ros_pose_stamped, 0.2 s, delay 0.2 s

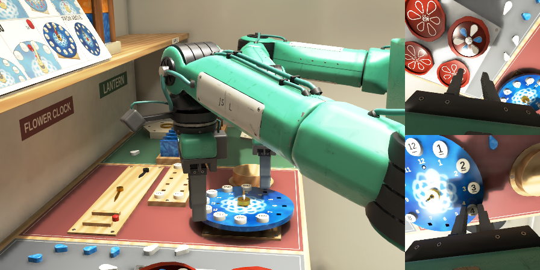R 420 40 65, 0 0 -100, 0 -100 0, 21. L 508 352 137, 0 0 -100, 28 -96 0, 36. Base. Camera 381 1021 435, 17 -95 -26, -99 -16 -3
right_pose: {position: {x: 0.4197, y: 0.0400, z: 0.0649}, orientation: {x: 1.000, y: 0.001, z: -0.002, w: 0.001}}
right_gripper: {position: 0.0211}
left_pose: {position: {x: 0.5084, y: 0.3515, z: 0.1367}, orientation: {x: -0.990, y: -0.139, z: 0.001, w: 0.001}}
left_gripper: {position: 0.0361}
base: {forward: 0.0000, left: 0.0000, turn_left: 0.000}

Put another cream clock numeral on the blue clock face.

right_pose: {position: {x: 0.4196, y: 0.0404, z: 0.0607}, orientation: {x: 1.000, y: 0.001, z: -0.002, w: 0.000}}
right_gripper: {position: 0.0000}
base: {forward: 0.0001, left: 0.0000, turn_left: 0.000}
